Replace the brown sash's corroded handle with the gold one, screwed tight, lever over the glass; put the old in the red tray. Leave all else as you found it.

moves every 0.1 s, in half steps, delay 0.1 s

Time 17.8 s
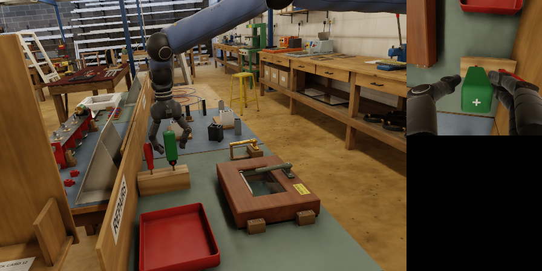C520 R461595493500600500402500479056t500460677i515539678m485539678e566472504

Rt500505500i500495500m500495500
Rt500505500i500495500m500495500
Rt500505500i500495500m500495500
Rt500505500i500495500m500495500
Rt500505500i500495500m500495500
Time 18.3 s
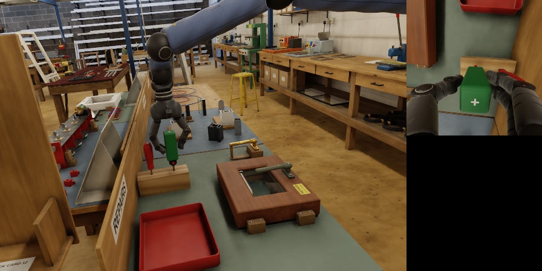C520 R461595493500600500402500479042t500467677i515532678m485532678e566472504

Rt500505500i500501500m500501500
Rt500506498i500496499m500496499
Rt500517494i500486496m500486496
Rt500527489i500476492m500476492
Rt500529487i500475491m500475491
Rt500530487i500474491m500474491
Ri500475492m500475492
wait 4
R504492498
hold
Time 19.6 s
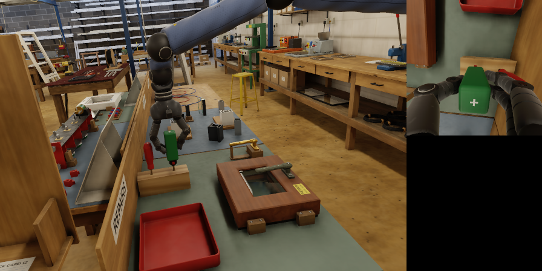C520 R461595493500600500402500479035t500472676i515530678m485530678e566472505

hold
hold
R502474498
R502454498
R502434498
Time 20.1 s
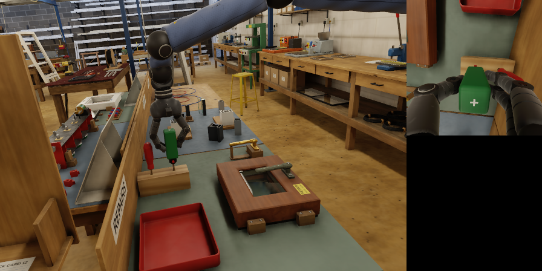C520 R461590493500600500402500480035t500472676i515530678m485530678e567469505

R504422496e498466484
R502412496e498462482
R506410496500498498500e500460482
R528420491500488500500e516456504
R558434487502474500500e539454527
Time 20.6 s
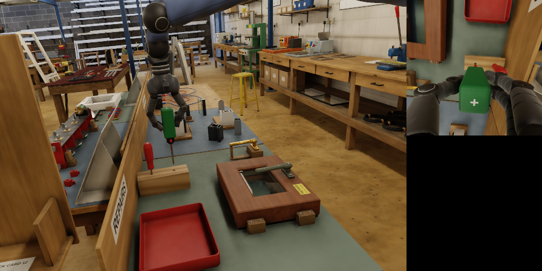C520 R463569492500600500403500476035t500472676i515530678m485530678e571456505

R590460482500462500500e555460547
R607486475500454498500e565470556
R615498473500450498500e565478556
R615498471500448498500e565480552
R613498471498448498500e567482550
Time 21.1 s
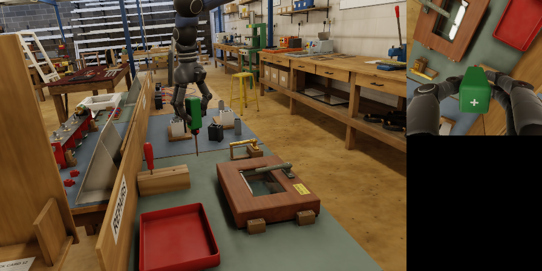C520 R491565487499600501422500437035t500472676i515530678m485530678e591446521

R613500471498448498500e565486546
R615500473500448498500e563490542
R615498473500450498500e563492540
R615498473500450498500e563494538
R615498471500448498500e561496534
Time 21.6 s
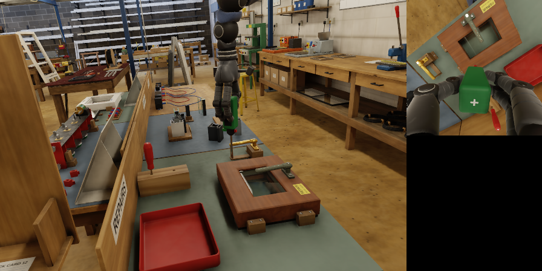C520 R522565481498600502460501408035t500472676i515530678m485530678e610441534

R615500471500448496500e561500534
R611498471500450496500e559502533
R603498473500454498500e555504529
R591498478500460498500e549506525
R568498482500470498500e536506519
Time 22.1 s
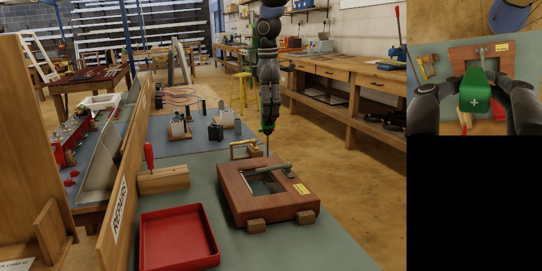C520 R551566475498600502504502400035t500472676i515530678m485530678e626441542

R544498487500480496500e522506513
R520498493e510506508
R506496496500498498500e506504504
Re504504504
hold
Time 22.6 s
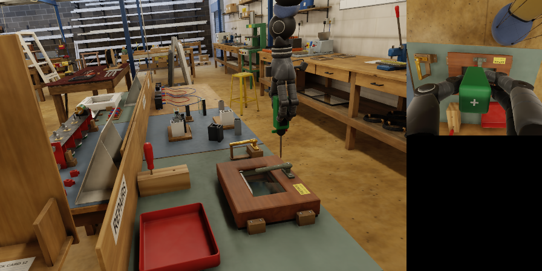C520 R557566473499600502513502401035t500472676i515530678m485530678e629441543

hold
hold
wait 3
R500498496
hold
hold
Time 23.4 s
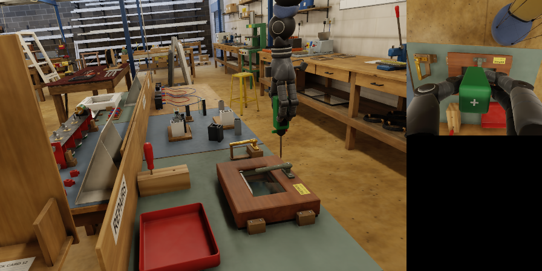C520 R556567473499600502513502401035t500472676i515530678m485530678e628441543

hold
R516502500500498502500
R526510501498498502500
R524520499e517540524
R514530498e501550520
